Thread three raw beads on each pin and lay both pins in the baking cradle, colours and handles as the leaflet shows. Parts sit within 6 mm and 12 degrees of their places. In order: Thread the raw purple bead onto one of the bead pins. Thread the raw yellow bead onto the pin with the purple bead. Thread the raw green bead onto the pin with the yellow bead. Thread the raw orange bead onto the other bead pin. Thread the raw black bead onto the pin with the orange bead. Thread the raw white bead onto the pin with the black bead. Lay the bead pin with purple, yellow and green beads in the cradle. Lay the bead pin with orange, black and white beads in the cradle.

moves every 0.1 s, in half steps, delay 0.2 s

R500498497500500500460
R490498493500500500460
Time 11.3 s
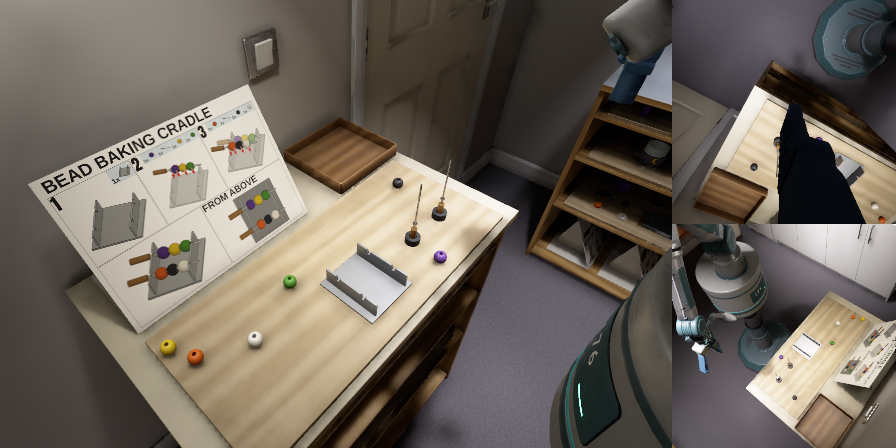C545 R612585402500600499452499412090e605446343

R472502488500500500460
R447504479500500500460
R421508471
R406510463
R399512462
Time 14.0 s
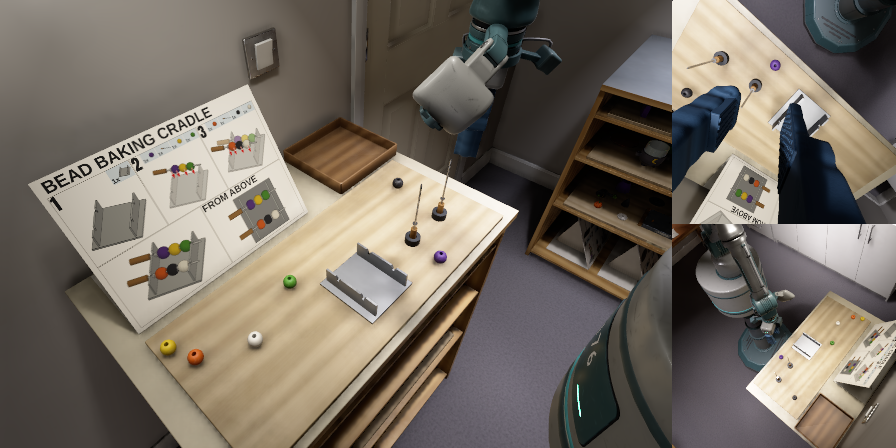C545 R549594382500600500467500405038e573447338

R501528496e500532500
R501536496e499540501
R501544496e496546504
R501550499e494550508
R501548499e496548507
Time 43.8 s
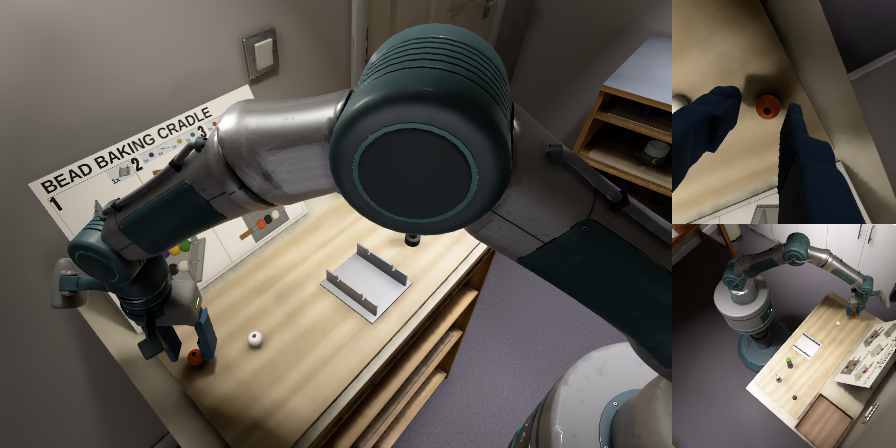C545 R438654335500600500400500498038e516538312

hold
R500512503
R498526507
R500534508
R501532504
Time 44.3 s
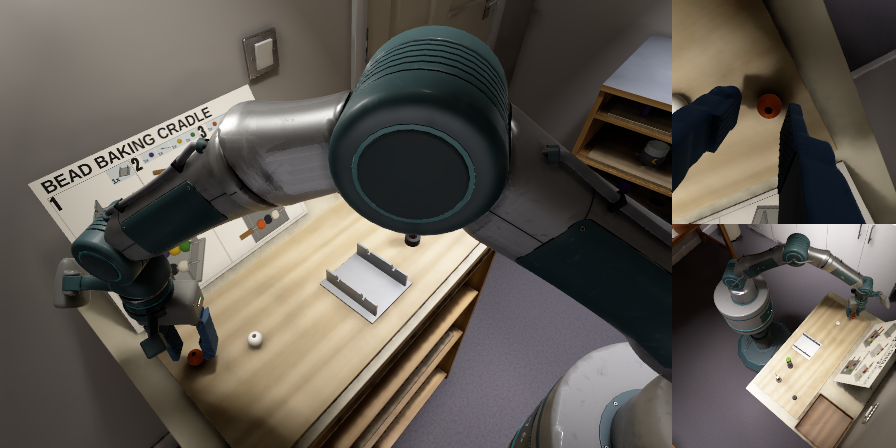C545 R438656336500600500400500498038e516538312

R504526499
R507520499
R506510500
hold
hold
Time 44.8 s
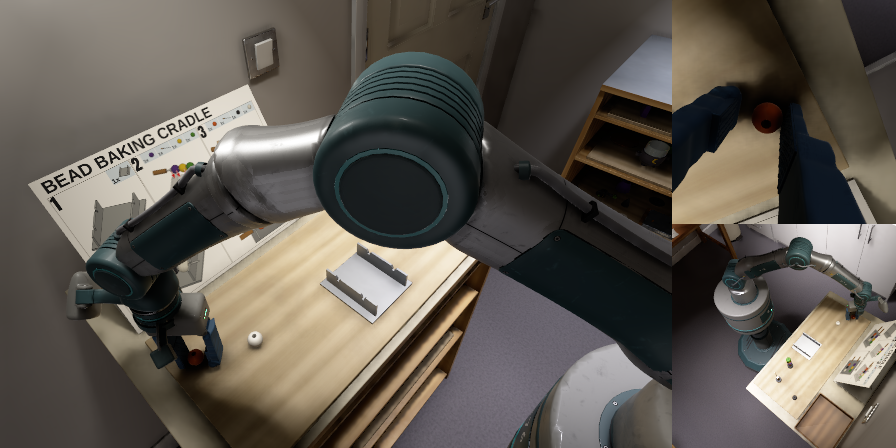C545 R438664337500600500400500498038e514543314

R501496501500500500485
hold
hold
hold
hold
hold
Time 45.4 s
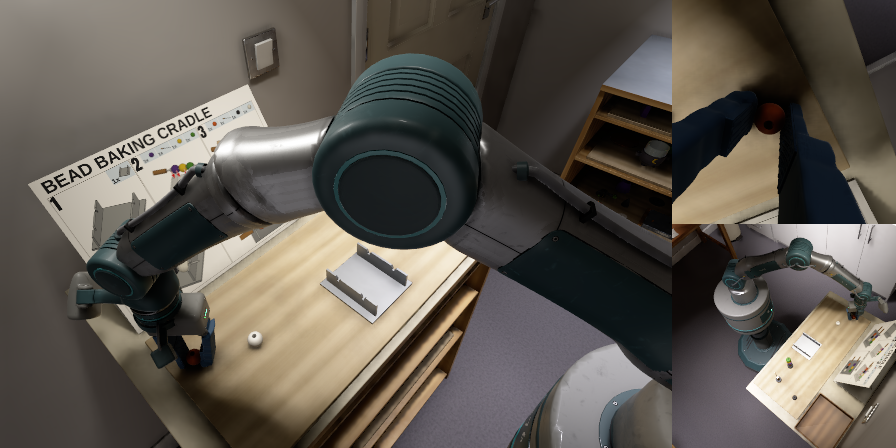C545 R438664337500600500400500498024e513543314

R503486500
R503468500
R514450509
R538438525
R557436542
R573444555
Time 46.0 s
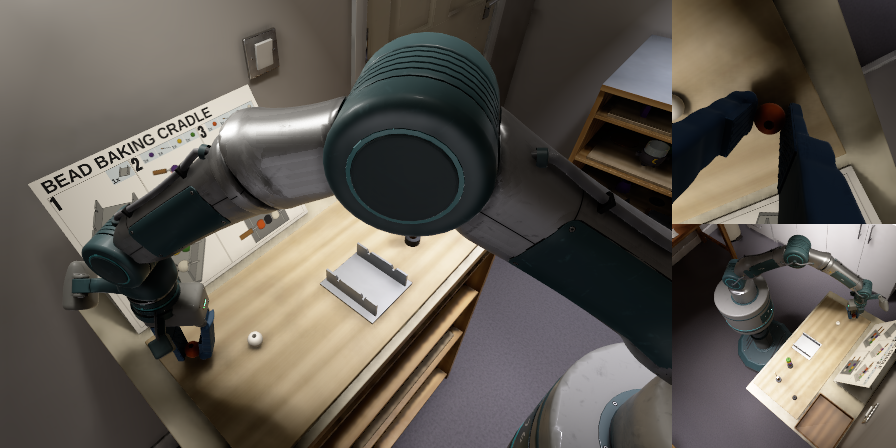C545 R440656338500600501400500498024e516540314

R580454559
R584460561
R585464562
R587466563
R587468563
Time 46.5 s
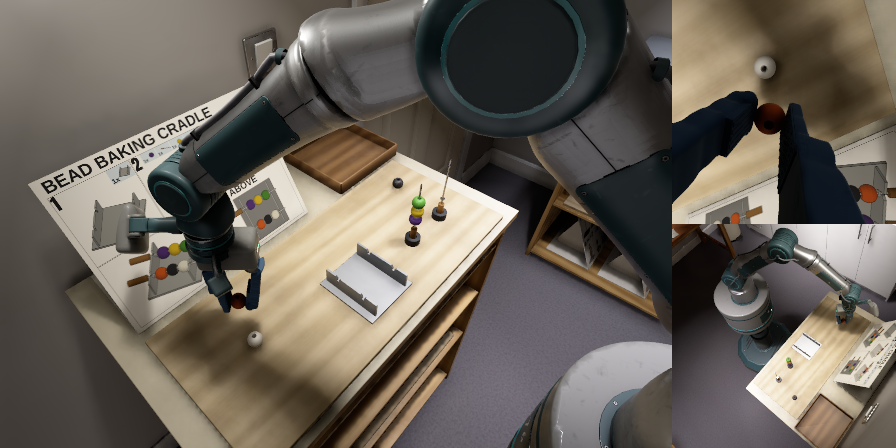C545 R460643352499600500400499498024e530524319

R585470562
R584470563
R584468563
R587470563
R585470562
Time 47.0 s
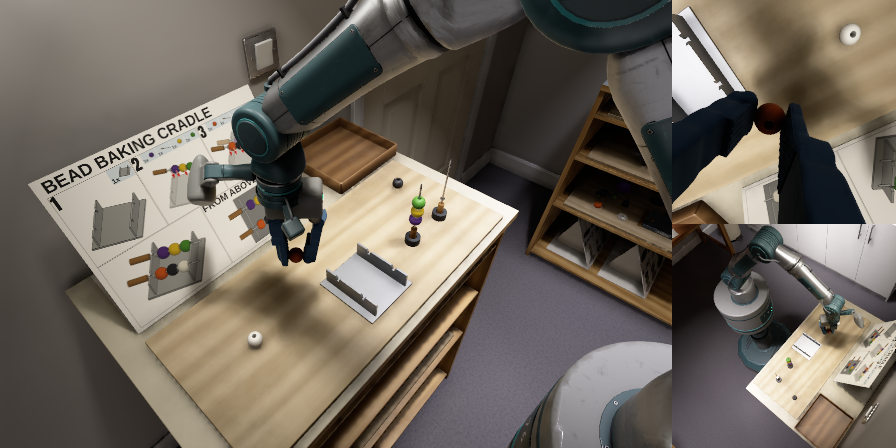C545 R483635369499600500400499498024e545514325

R585470562
R585468562
R585468562
R584470561
R584470561501504499500
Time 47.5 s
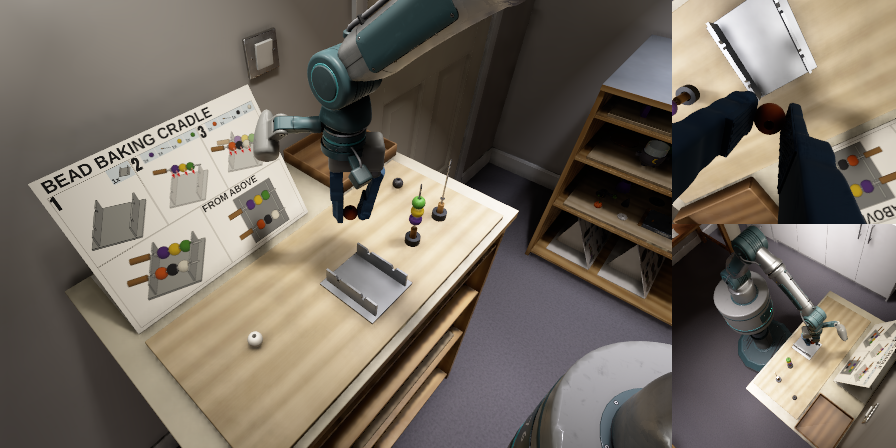C545 R506628386499600500400499498024e559508329

R584470561501508499500
R584468561501510499500
R584470561501512499500
R584472561501512499500
R585474562501512499500
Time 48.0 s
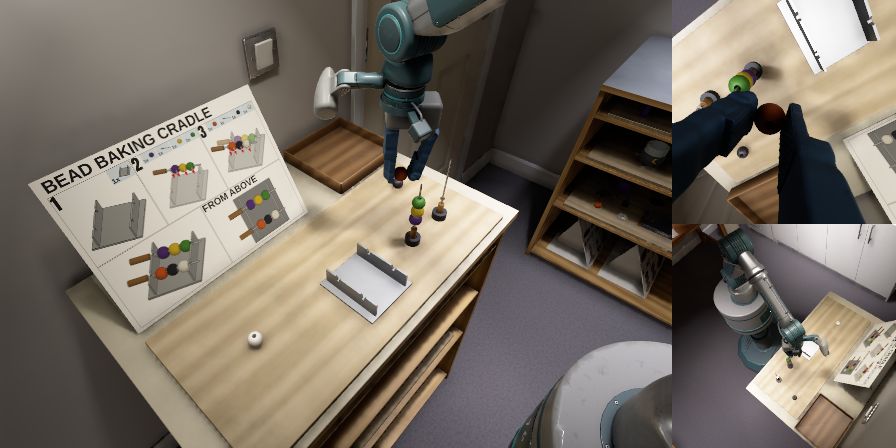C545 R528620403499600500400499504024e571505333

R583480559500512497500
R578488555500510497500
R563502545501508499500
R541516527
R520518512
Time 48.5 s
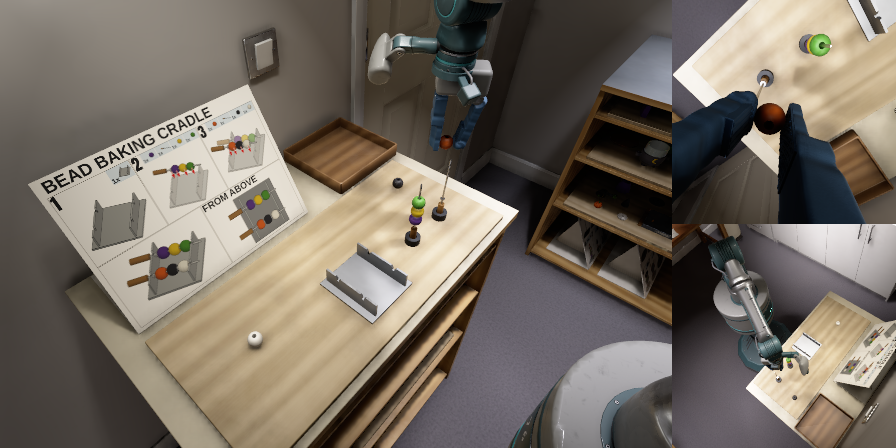C545 R550616419499600499401500514024e580506339

hold
hold
hold
hold
hold
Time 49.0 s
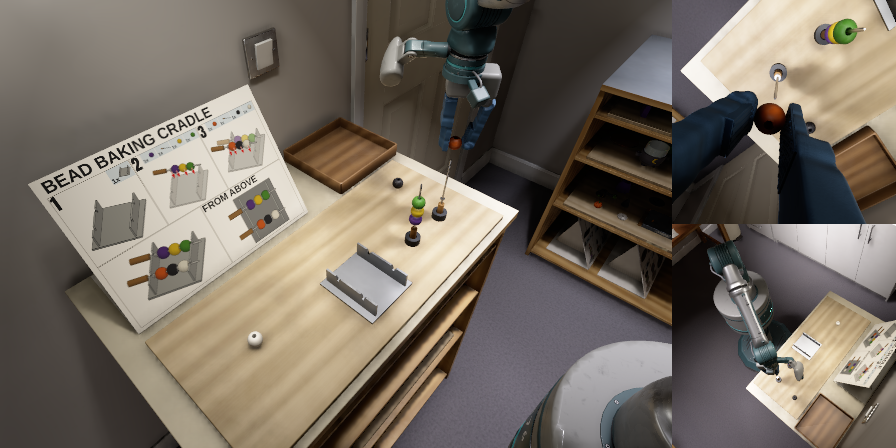C545 R554619421500600500401500515024e581507342

R499498496
hold
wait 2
R500510492
R499524487
R500528489
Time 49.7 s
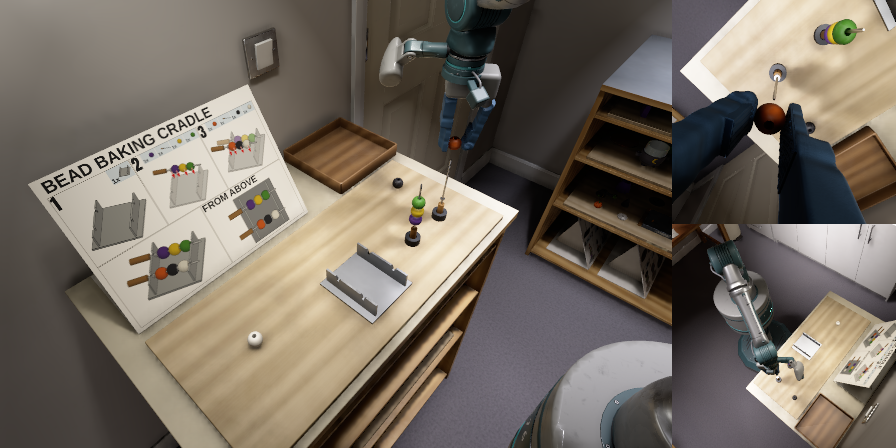C545 R554619421500600500401500515024e581507342

R500522494
R500522497
R500528497
R501546496
R503564497
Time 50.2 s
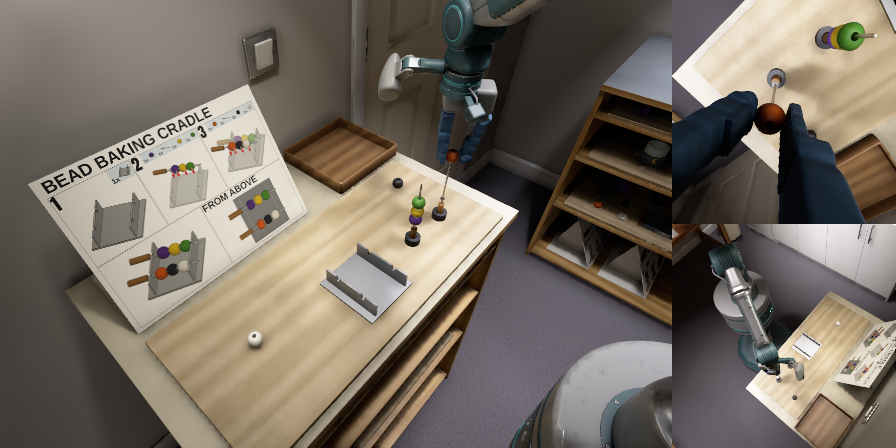C545 R554626420500600500401500515024e580509344

R501574499
R501572499
R500556497
R500538497
R500522497
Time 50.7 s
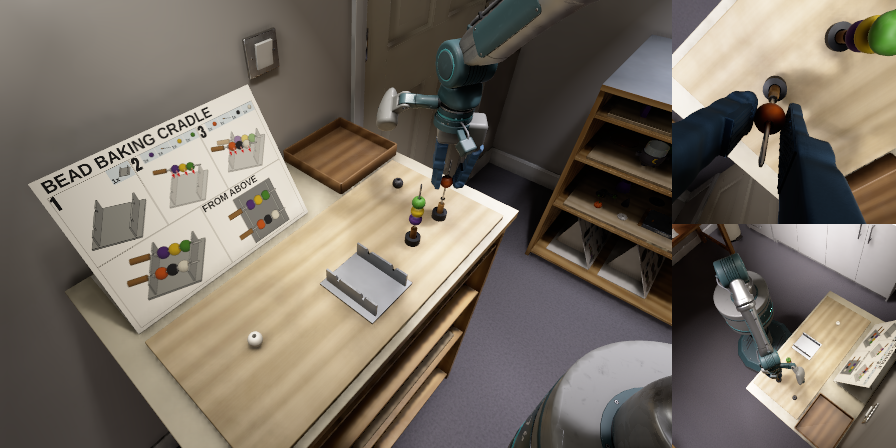C545 R554643420500600499401500515024e577515352

R501510496500502500513
R500502497
hold
hold
R501496499
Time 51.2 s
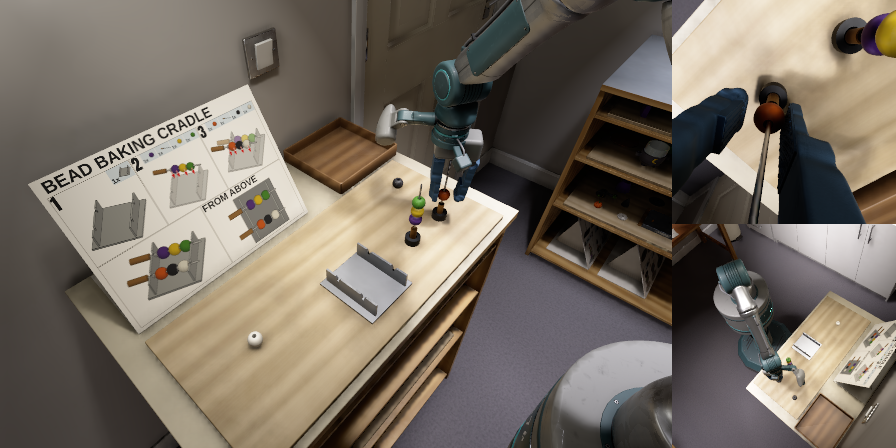C545 R554650420500600499401500516037e576518355

hold
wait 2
R497480497
R497460497
R497436497
R499422496
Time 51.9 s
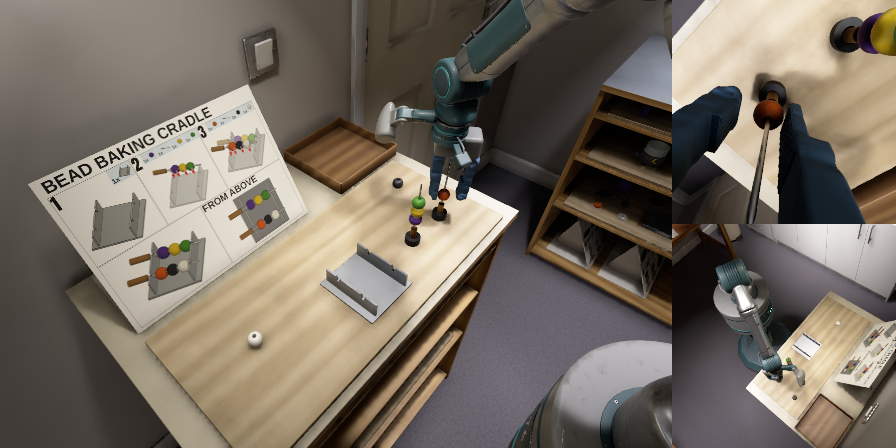C545 R553647420500600500401500516037e576518354

R496408501
R490404510500498500500
R478414529
R464436546500500500500
R454480562500504500500
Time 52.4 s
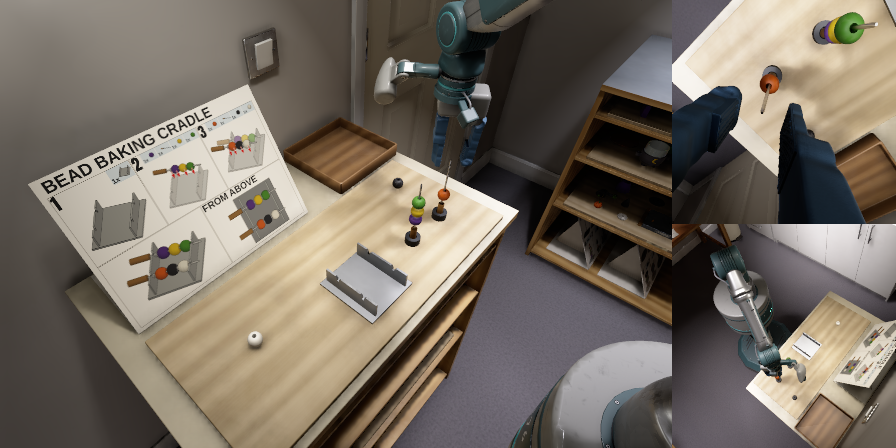C545 R551625422500600500401500515037e579510345

R451524567500508500500
R452554566500516500500
R457566559500524500500
R464576549501528501500
R471584539503528503500
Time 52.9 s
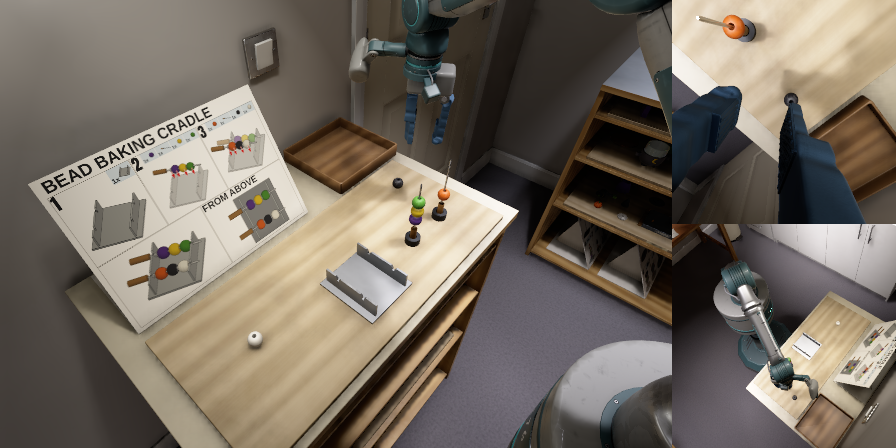C545 R540628439501600499403501524037e572521356

R480584525504526501500
R488580514503524500500
R496562504501516501500
R500542500501508501500
R501518499
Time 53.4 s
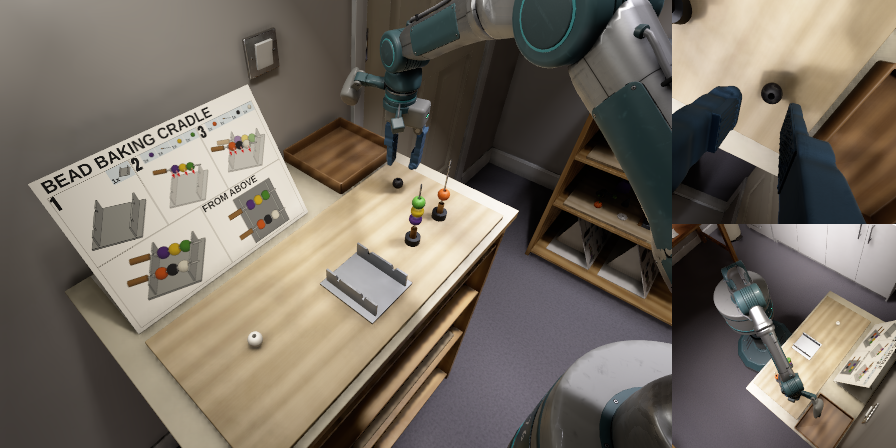C545 R534649447501600500411501546037e566538368

hold
hold
R501514496
R501530496
R501536496
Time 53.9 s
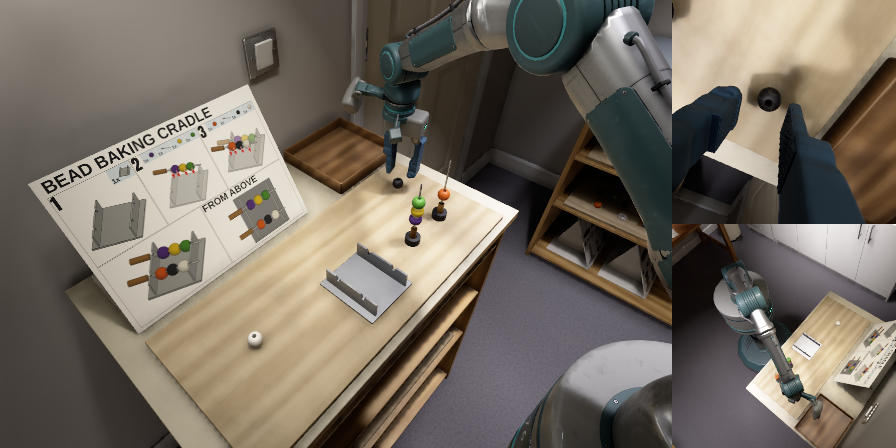C545 R534653448500600500412500548037e565541370

R501532496
R501524496
R503518494
R503508497
hold
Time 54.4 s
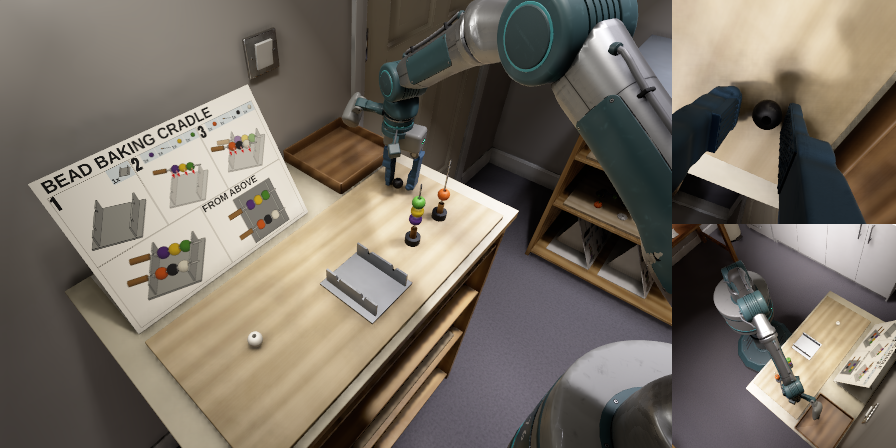C545 R534663447500600500412500548037e564545372

hold
R500496497500500500486
hold
hold
hold
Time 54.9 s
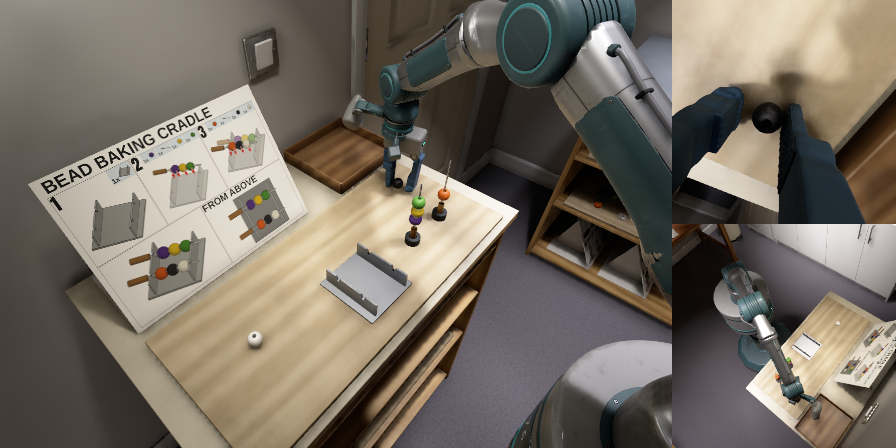C545 R534663447500600500412500548028e564546372

R500494497
R501478496
R501458496
R503432497
R504412493
R509398489
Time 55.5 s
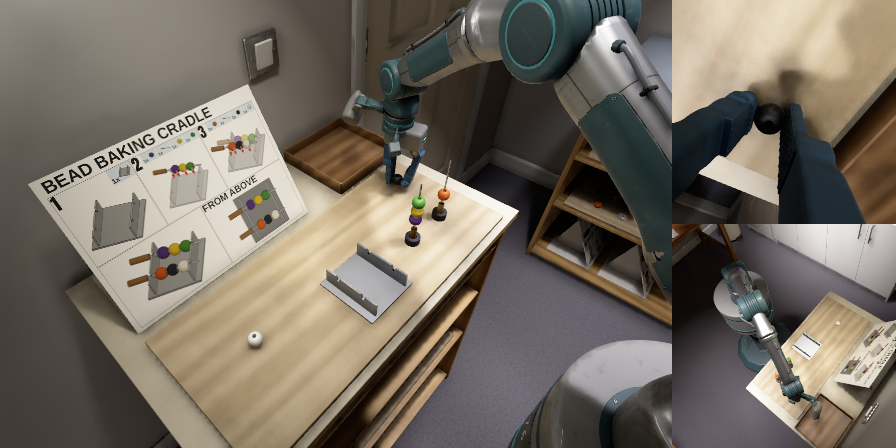C545 R534659447500600500412500548025e565544371

R514394480
R524398468
R536406457
R547422443
R556440431
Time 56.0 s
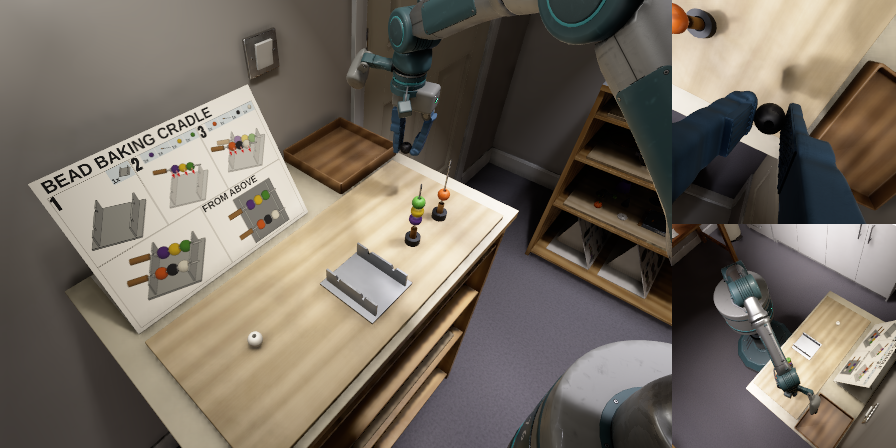C545 R537634443500600501412500548025e569528362

R560458427
R556470431
R543482447
R529490464
R514496480
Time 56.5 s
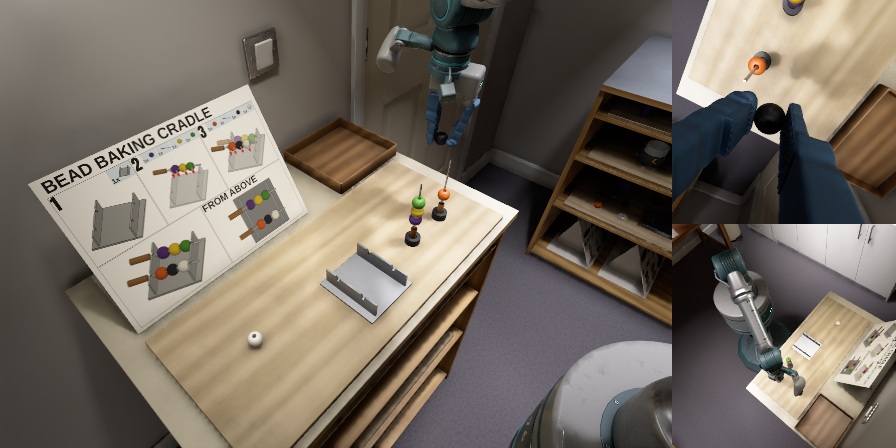C545 R551619427499600501412499548025e579510346

R506498492
hold
hold
R500512494
R500528492
